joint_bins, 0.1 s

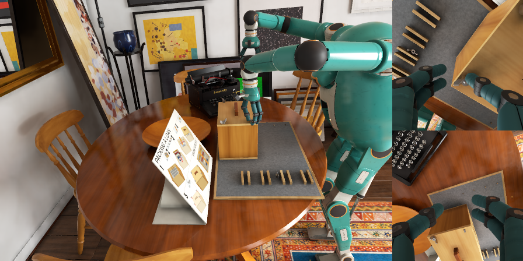R joints 82 75 -51 105 99 -104 -114, 440 -291 336, 0 -1 -100, -96 27 0, 40, tips 0 -29 145, 12 28 146, -12 28 147. L joints 101 53 -91 96 -80 77 3, 475 142 212, -2 3 -100, 51 -86 -4, 27, tips 0 20 144, 12 -24 147, -12 -24 147. Torso joints 480. Base. Camera 567 1273 736, 11 -89 -44, -99 -8 -9

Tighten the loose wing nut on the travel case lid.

128 128 128 128 128 128 128 81 128 128 128 128 128 128 128 128 128 127 128 129 126 126 125 125 68 128 129 128 128 128 128 128 128 128 128 128 128 128
